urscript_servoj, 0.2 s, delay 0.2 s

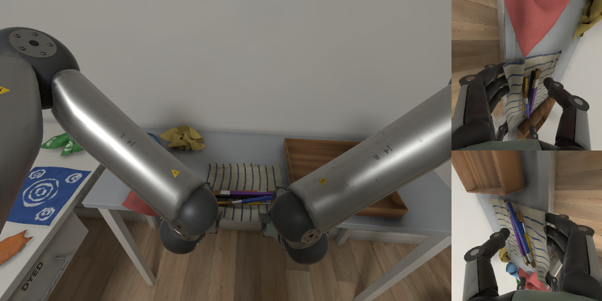R joints 112 13 -128 135 -72 -48 35, 500 -94 32, 72 6 -69, -70 6 -72, 58, tips 0 -39 145, 23 37 147, 0 37 147, -23 37 147. L joints 112 12 -127 135 -73 -48 35, 498 87 32, 72 -6 -69, 70 5 72, 58, tips 0 39 145, 23 -37 147, 0 -37 146, -23 -37 147. Torso joints 615. Base. Camera 139 7 551, 75 7 -65, 9 -100 0
servoj([1.9599, 0.2279, -2.2323, 2.3549, -1.2494, -0.8455, 0.6025]) # right
rq_move(137) # right
set_thumb([0.000, -0.039, 0.145]) # right
set_index([0.023, 0.037, 0.147]) # right
set_middle([0.000, 0.037, 0.147]) # right
set_ring([-0.023, 0.037, 0.147]) # right
servoj([1.9545, 0.2027, -2.2184, 2.3475, -1.2693, -0.8352, 0.6141]) # left
rq_move(137) # left
set_thumb([0.000, 0.039, 0.145]) # left
set_index([0.023, -0.037, 0.147]) # left
set_middle([0.000, -0.037, 0.146]) # left
set_ring([-0.023, -0.037, 0.147]) # left
set_torso([0.615])
set_base([0.000, 0.000, 0.0000])

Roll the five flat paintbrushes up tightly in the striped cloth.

servoj([1.9505, 0.2137, -2.2381, 2.3575, -1.2622, -0.8557, 0.6280]) # right
rq_move(168) # right
set_thumb([0.000, -0.031, 0.145]) # right
set_index([0.023, 0.029, 0.147]) # right
set_middle([0.000, 0.029, 0.147]) # right
set_ring([-0.023, 0.029, 0.147]) # right
servoj([1.9450, 0.1869, -2.2233, 2.3495, -1.2835, -0.8441, 0.6414]) # left
rq_move(168) # left
set_thumb([0.000, 0.031, 0.145]) # left
set_index([0.023, -0.029, 0.147]) # left
set_middle([0.000, -0.029, 0.146]) # left
set_ring([-0.023, -0.029, 0.147]) # left
